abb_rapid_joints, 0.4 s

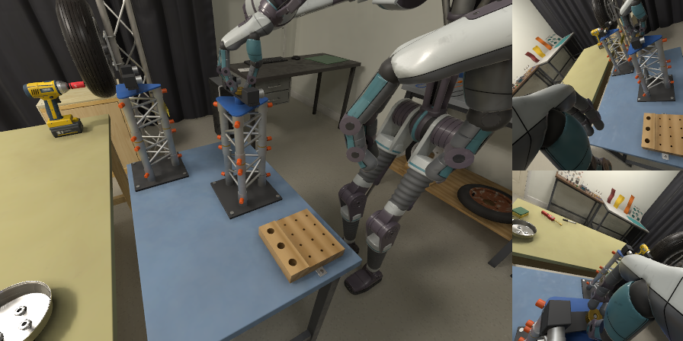R joints 79 39 -72 126 37 -110 94, 605 -96 1090, 4 -2 -100, 92 -39 5, 16, tips 21 37 153, 34 73 155, 9 73 154. L joints 40 77 -20 117 92 -66 -15, 562 380 1134, 0 0 -100, -70 71 0, 48, tips 21 -24 153, 34 -92 155, 10 -93 155. Torso joints 545. Base. Camera 797 528 1283, -29 -75 -60, -93 36 -1
T_ROB_R: MoveAbsJ [79.5,39.5,-72.0,126.0,36.7,-109.7,93.7], vmax, fine, tool0;
T_ROB_R: g_MoveTo 15.5;
T_ROB_R: Set_thumb [21.2,37.2,153.3];
T_ROB_R: Set_index [34.3,72.8,155.2];
T_ROB_R: Set_middle [9.0,73.4,153.7];
T_ROB_L: MoveAbsJ [39.6,76.8,-20.1,117.0,92.3,-66.3,-14.9], vmax, fine, tool0;
T_ROB_L: g_MoveTo 48.3;
T_ROB_L: Set_thumb [21.1,-23.7,153.5];
T_ROB_L: Set_index [34.1,-91.9,154.7];
T_ROB_L: Set_middle [9.6,-92.8,154.6];
Set_torso [545.4];
Set_base [0.0,0.0,0.0];

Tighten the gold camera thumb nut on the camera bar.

T_ROB_R: MoveAbsJ [80.6,39.6,-72.5,125.9,37.9,-109.6,94.1], vmax, fine, tool0;
T_ROB_R: g_MoveTo 18.1;
T_ROB_R: Set_thumb [21.2,36.2,153.3];
T_ROB_R: Set_index [34.7,74.7,155.5];
T_ROB_R: Set_middle [9.1,75.6,153.9];
T_ROB_L: MoveAbsJ [39.3,76.7,-20.3,116.9,92.2,-66.2,-14.9], vmax, fine, tool0;
T_ROB_L: g_MoveTo 48.8;
T_ROB_L: Set_thumb [21.0,-23.8,153.5];
Set_torso [546.6];
